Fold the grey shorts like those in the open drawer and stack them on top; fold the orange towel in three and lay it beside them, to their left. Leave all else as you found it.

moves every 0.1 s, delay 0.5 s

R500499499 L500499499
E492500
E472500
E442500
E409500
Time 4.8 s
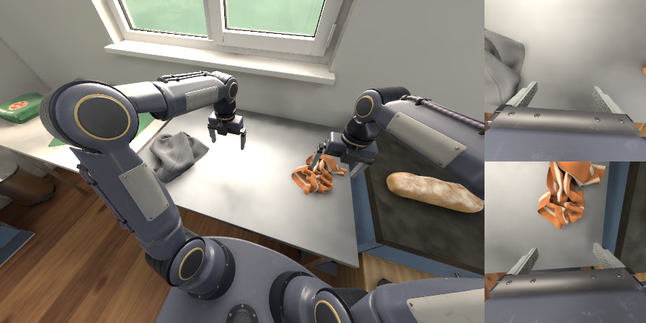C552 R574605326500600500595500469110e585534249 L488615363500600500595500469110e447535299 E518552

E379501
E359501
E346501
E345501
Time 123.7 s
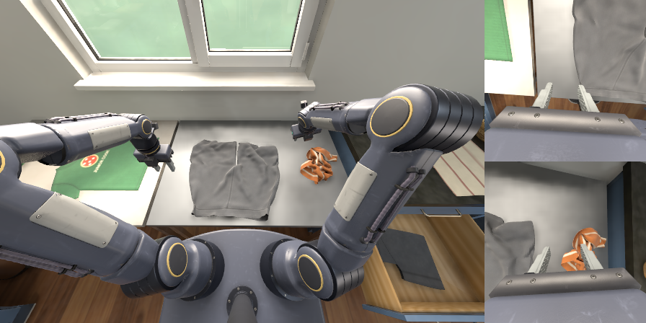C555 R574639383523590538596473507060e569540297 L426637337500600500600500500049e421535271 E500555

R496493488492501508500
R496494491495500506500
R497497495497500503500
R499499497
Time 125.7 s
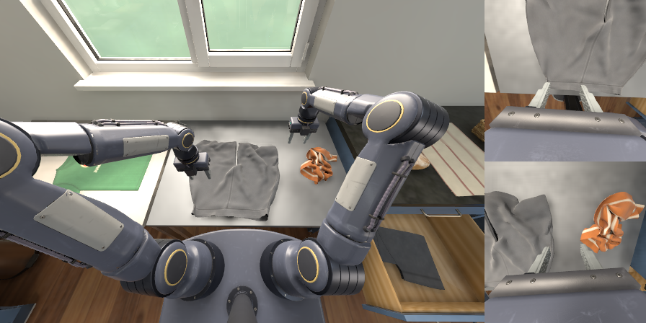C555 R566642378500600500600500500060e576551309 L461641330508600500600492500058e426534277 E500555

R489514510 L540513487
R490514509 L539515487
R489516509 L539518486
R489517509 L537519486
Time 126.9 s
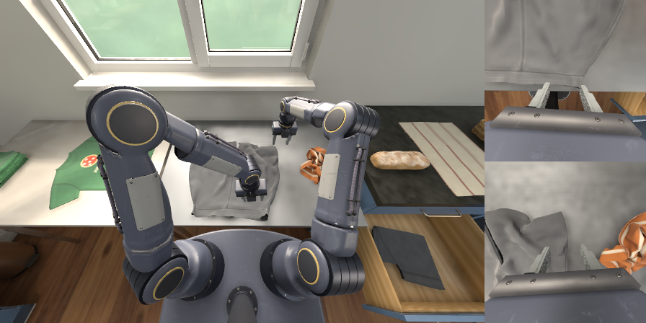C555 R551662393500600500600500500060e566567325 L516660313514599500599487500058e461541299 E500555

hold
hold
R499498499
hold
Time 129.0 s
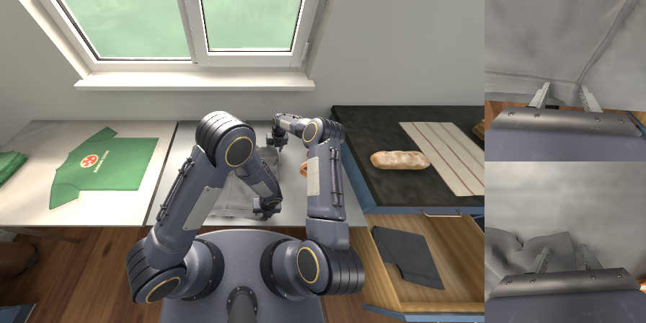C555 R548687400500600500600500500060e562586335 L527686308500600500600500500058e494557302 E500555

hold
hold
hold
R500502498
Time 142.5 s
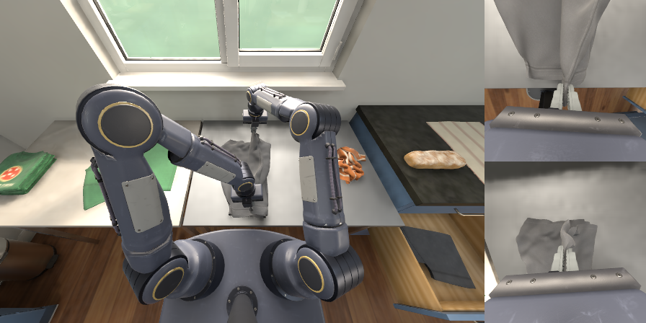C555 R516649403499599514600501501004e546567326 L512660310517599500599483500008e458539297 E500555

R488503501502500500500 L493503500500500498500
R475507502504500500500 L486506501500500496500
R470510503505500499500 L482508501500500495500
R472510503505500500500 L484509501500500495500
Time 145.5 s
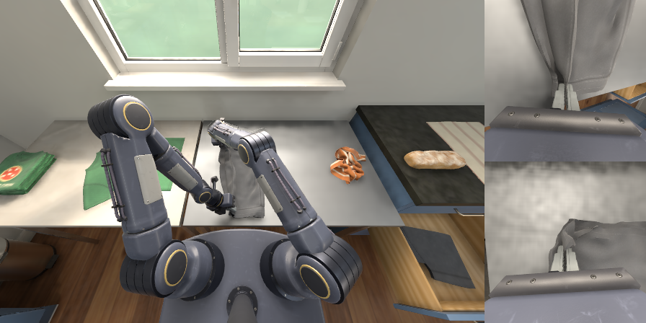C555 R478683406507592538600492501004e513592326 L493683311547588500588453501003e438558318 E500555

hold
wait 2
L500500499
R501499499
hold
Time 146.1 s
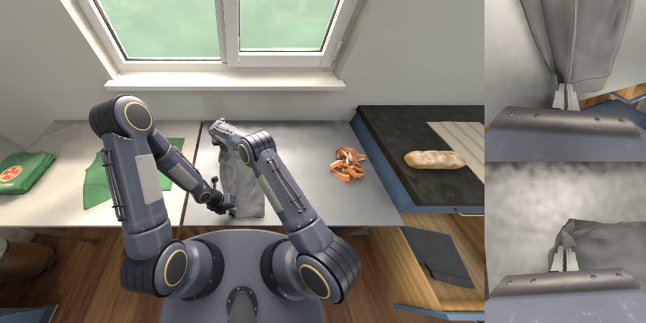C555 R479683406508592538600492501004e513592326 L494683311547588500588453501003e439558318 E500555

hold
hold
hold
R487499499501500503500 L491499499500500503500
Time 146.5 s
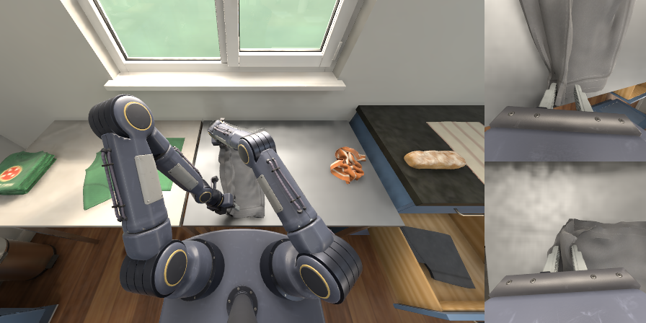C555 R478683406508592538600492501031e513592326 L494683311547588500588453501034e438558318 E500555

R474498499503500506500 L480499499500500505500
R471498498503500508500 L476499499500500506500
R475497498503500508500 L476498498500500506500
R484496499504500508500 L479497499500500506500
R490495497503500508500 L479496500500500507500
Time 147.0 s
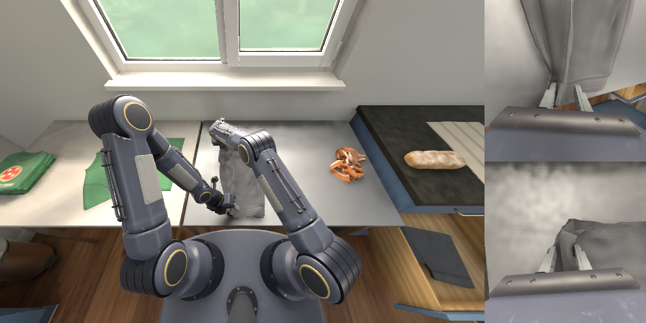C555 R478683406507592538600492501035e513592326 L493683311546589500589454501034e438558318 E500555

R498490495500500505500 L479493501500500508500
R503484493497500502500 L480488503500500508500
R508475491496499500500 L480484507500500508500
R511470489495499500500 L481481510501500508500
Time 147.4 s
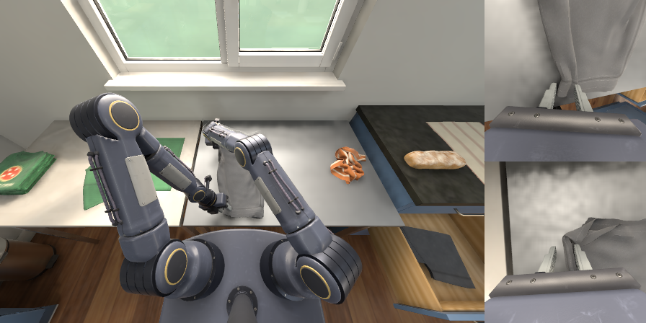C555 R467682406497591542600503501035e511594325 L483682310539592500592461501034e435555314 E500555

R514469488495500500500 L483480511500500508500e484489476
R515472488495500500503 L484480511500500508503e486491479
R515477487495500500500 L486483511500500506500e489493482
R517481487495500499505 L488485510500500503505e491495485
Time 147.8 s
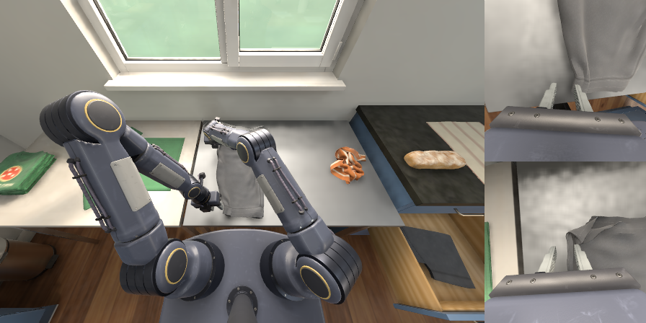C555 R466677404492591541600509500035e512588325 L474678312528596500596472501034e431550307 E500555

R520483487495499498500 L489485510500500502500
R521483487495499499503 L489485510500500502504
R524483486495500499500 L489486510500500503500
R526483486495500499503 L489487510500500503500
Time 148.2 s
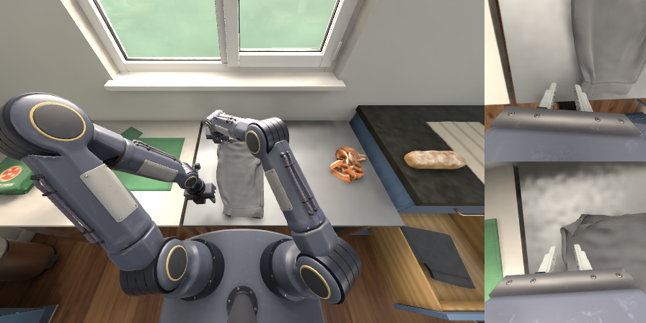C555 R471665399492594534600509500035e519577323 L466670317517598500598483501034e425544297 E500555

R528483486495500499500 L490486511500500503500
R530484485495500498500 L490486510500500502505
R532486485495500498500 L490487510500500502500
R534486485495500499505 L490487510500500503500
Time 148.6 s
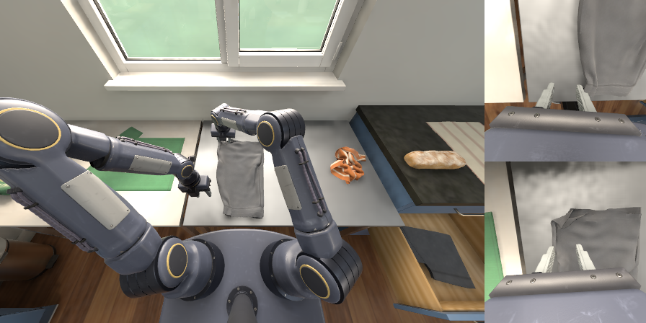C555 R479658394493596528600507501042e526568322 L461664322514599500599486501043e421542290 E500555

R536486485495500499500 L491487511501500503500
R538487483495500499500e528486492 L492487511501500503505
R540488483495500499500e529487491 L493488511
R541490483495500499505e527488490 L493489511500500502500
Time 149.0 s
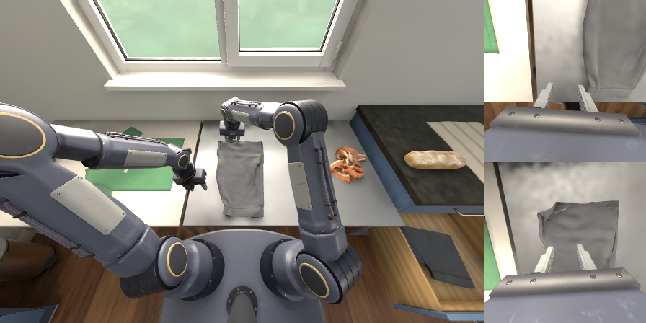C555 R491651388495598521600505500045e534560319 L456658326511599500599489501048e420540286 E500555

R544491482495500498500e527488488 L493490512500500503500
R545491482495500498500 L494490511500500503505
R548492481495500499500 L495490511500500503500
R549494481495499499505 L496490512
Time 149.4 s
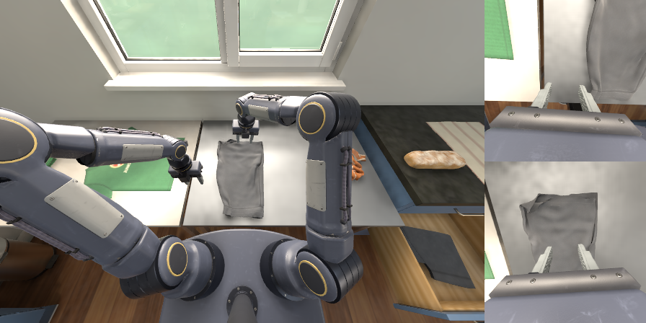C555 R507646382496599514600504500050e545553315 L452653331507600500600493501053e420539283 E500555

R551496481495499498500 L497491512500500502500
R548497482496500498500 L498493511500500502500
R531498488 L499495507500500502500
R511499495499500500500 L499498501500500501503
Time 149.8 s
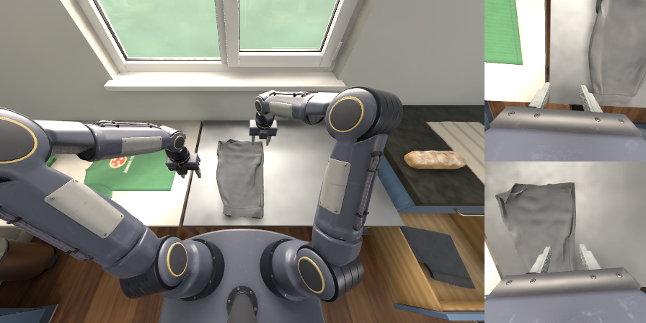C555 R526642375498600507600502500055e557548310 L449649336503600500600497501058e420539283 E500555

hold
hold
hold
hold
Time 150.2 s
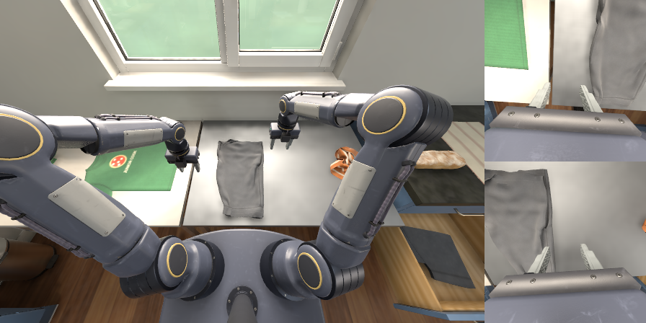C555 R546640368500600501600500501060e568544303 L447646342500600500600500501058e420540285 E500555

R494500498500494500500 L507499506500507500500
R489500498500487500503 L514500513500514500500
R487501498500484500500 L517501516500517500503
R487502498500484500505 L516502515501517500504
R487504497500485500500 L515503514501516500500
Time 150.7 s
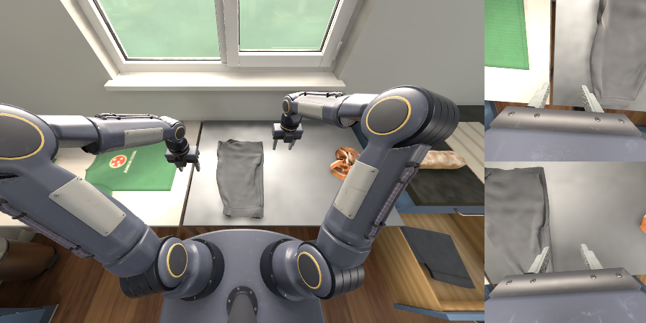C555 R547640367500600500600500501060e569543302 L447646342500600500600500501061e420540285 E500555

R488504497500485500503 L515503513500516500500
R489505498500484500500 L514504513500517500500
R490506498500484500500 L514505512500517500503
R489507497500484500500 L513505512500517500500
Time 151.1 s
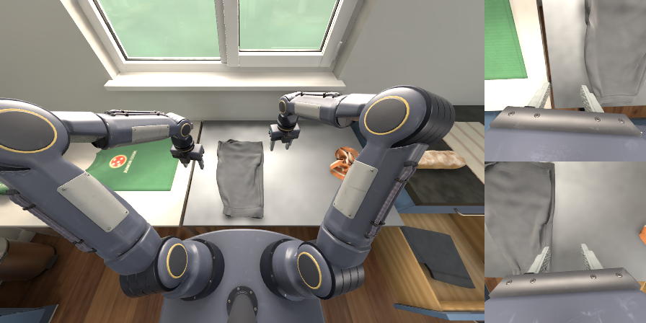C555 R543641367500600500599500516060e569544303 L451646346500600500599500484061e421542290 E500555

R490508498500485500504 L512506511501516500500
R490509498500485500500 L512507510501517500500
R492509498500485500500 L511507510500517500503e500513516
R492510498500484500500 L510508509500516500500
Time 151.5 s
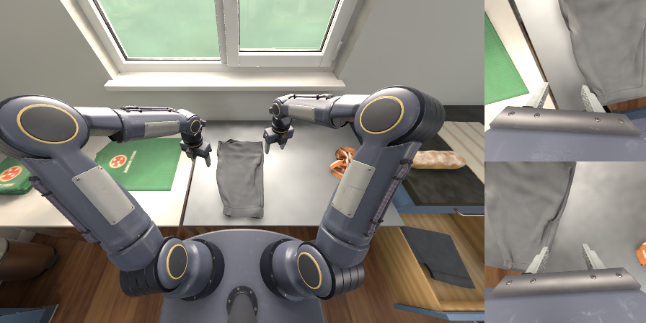C555 R538643366500600500593500538066e568545305 L458648353500600500592500461065e423545297 E500555

R492511498501484500503 L509509509500516500500
R493512497500485501500 L509509508500516500500
R494511498500485501500 L509509507501516500503
R494512499500485500500 L508510506501517500500
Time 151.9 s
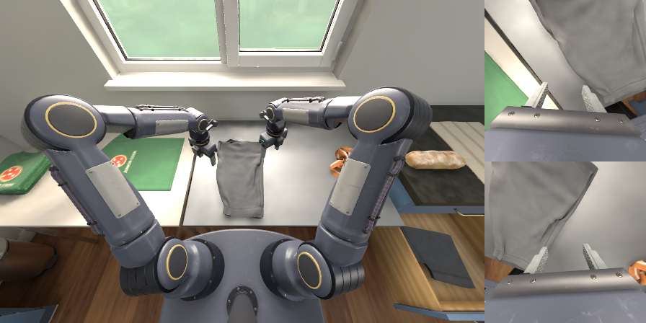C555 R533647366500600500581500559070e567547308 L463651358500600500579500439068e424550304 E500555

R494513498500485500503 L507511506500517500500
R495514498500484500500 L506512505500516499500
R496514498501484500500 L505512504500516500503
R496514499501485500500 L504512503500517500500
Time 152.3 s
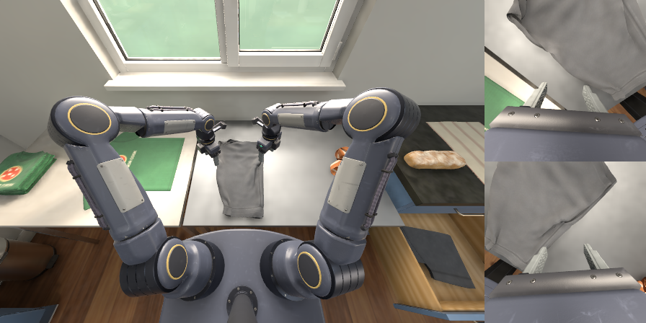C555 R530652365500600500565500576073e567549311 L467655362500600499562500421071e425555310 E500555

R497515499500485500503 L505512503500517500500
R498516499500484500500 L503513503501516500500
R498516498500485500500 L503514502501516500503
R499517498500485500500 L502514500500517500500
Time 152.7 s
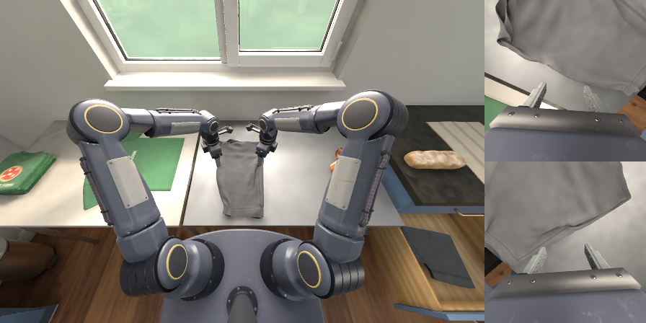C555 R528657365500600500549500587076e566553314 L470659365500600500543500410074e426560315 E500555

R499517499500485500500 L501515500500516500500
R500521499500491500500 L500520500500510500500e497516509
R500526499 L500526499
R500529499 L500529499
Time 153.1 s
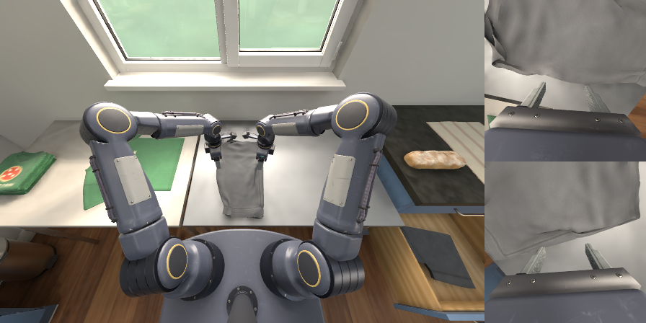C555 R526664365500600500524500597079e566557318 L472665367500600500517500401077e426565319 E500555

R500527499501500500500 L500527499
R500521499 L500521499
R500515499 L501515499
R500510499 L500510499
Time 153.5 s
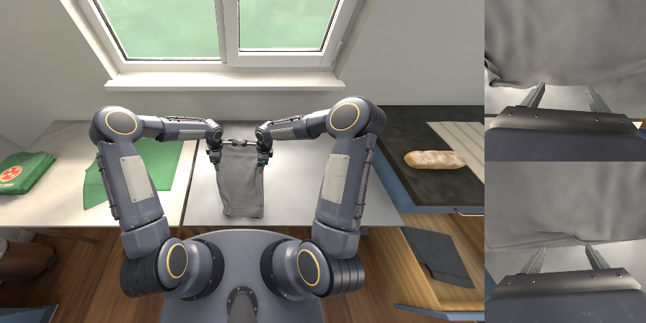C555 R526672365500600500505500600079e566562322 L472673367500600500495500400080e425570322 E500555

R501508499 L500507499
hold
L500502499
hold
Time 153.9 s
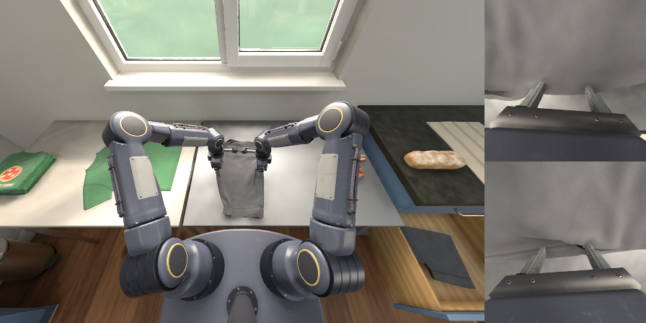C555 R526684364500600500505500600079e563568326 L472684367500600499495499400080e427577326 E500555

hold
hold
R502502499500500500500
R502502499500500500494 L500502499500500500492
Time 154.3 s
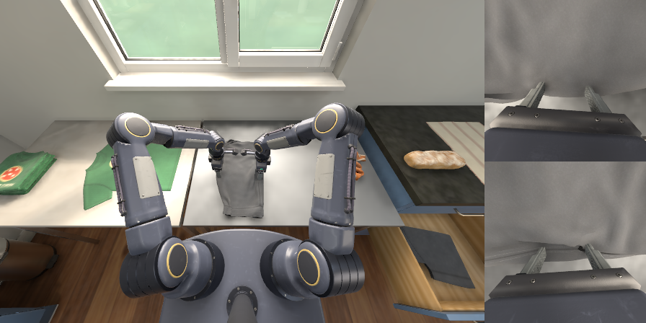C555 R525687365500600500505500600079e563570328 L472687368500600500495500400080e427578328 E500555

hold
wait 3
R501502499
R501502499500500500493 L499502498499500500494
hold
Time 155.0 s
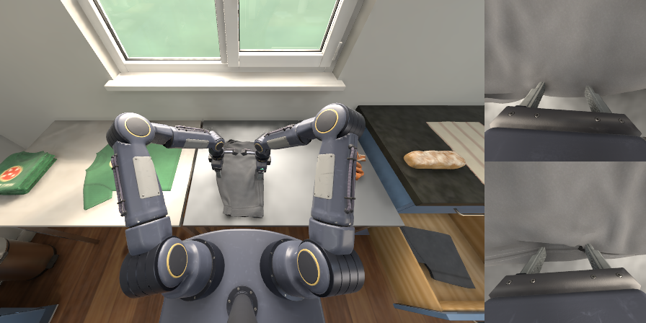C555 R526687365500600500504500600078e563570328 L473687368500600501495501400080e427578328 E500555

hold
hold
R501502499500500499493 L500502498500500501492
hold
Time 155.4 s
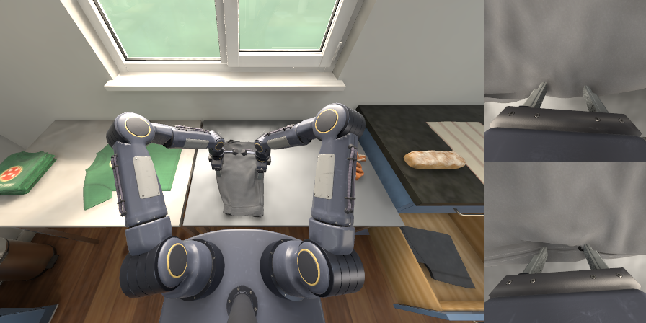C555 R526687365500600500505500600073e563570328 L473687368500600501495501400072e427578328 E500555

R501502499500500500500
hold
R501502499500500500493 L499502498499500500494
hold
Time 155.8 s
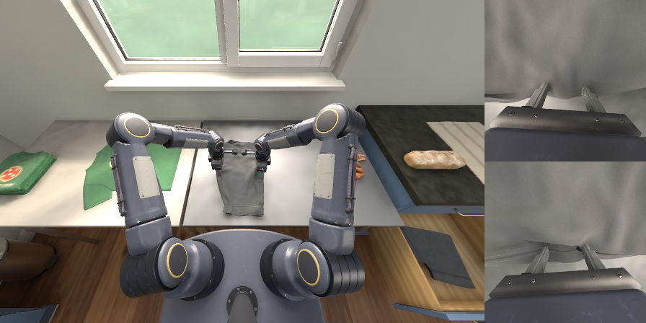C555 R526687365499600500505500600060e563570328 L472687368501600500495500400059e427578327 E500555

hold
hold
R501502499500500500493 L499502498500500500493
hold
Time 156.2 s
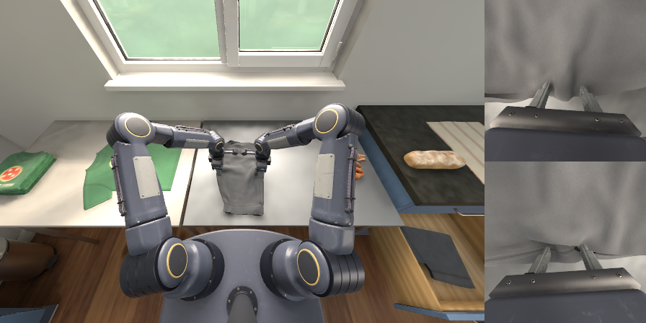C555 R526687365500600500505500600053e563570328 L473687368500600501495501400053e427578328 E500555

hold
hold
R501502499500500499493 L499502498499499501493
hold
hold
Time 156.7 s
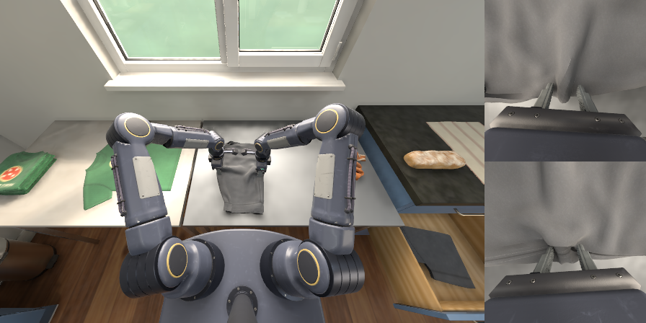C555 R526687365499600500505500600046e563570328 L473687368501600501495501400046e427578327 E500555

hold
R500502499501500500493 L500502498500500500493
hold
R501502498500500500500
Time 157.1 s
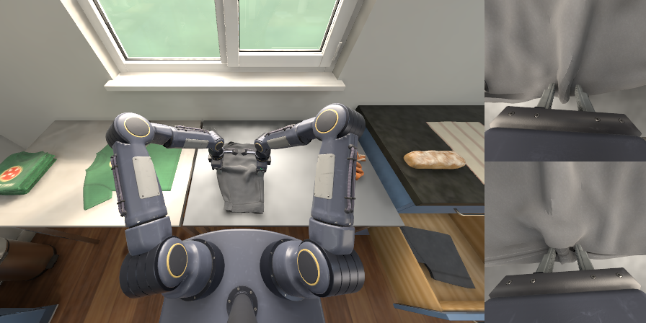C555 R526687365500600500505500600039e563570328 L472687368501600500496500400039e427578327 E500555

hold
R501502499500500500493 L499502498499500501493
hold
hold
hold
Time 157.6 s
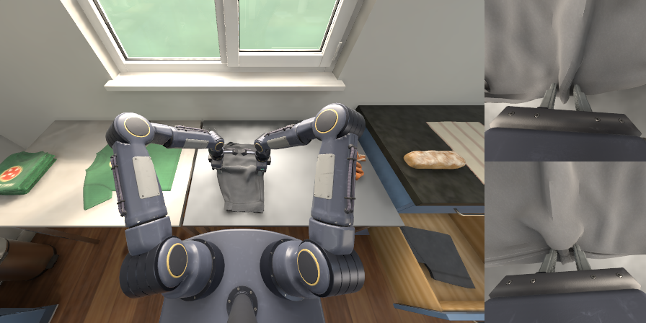C555 R526687365500600500505500600033e563570328 L473687368501600501496501400032e427578327 E500555

R500502499500500499492 L500502498500500500493
hold
hold
R501503499
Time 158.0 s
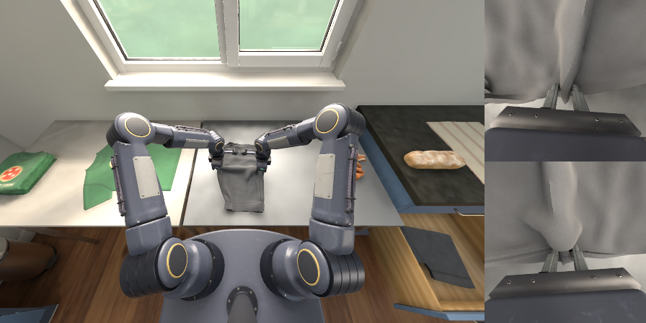C555 R526687365499600500505500600026e563570328 L472687368500600500495500400026e427578328 E500555

R501503499500500500493 L499502499499500500492
hold
hold
L500502498
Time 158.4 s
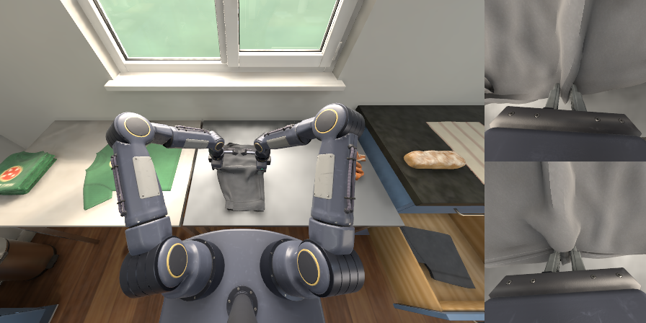C555 R526687365500600500505500600019e563570328 L473687368500600501495501400020e427578327 E500555

R501503499500500500494 L500502498500500501495
hold
hold
hold
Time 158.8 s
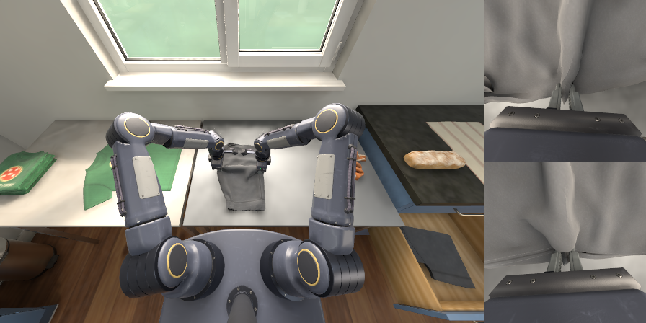C555 R526687365500600500504500600014e563570328 L472687368501600500495500400013e427578327 E500555

R501503499500500500495 L500502499499500500495
R501503499500500500495 L500502499499500500495
hold
hold
hold
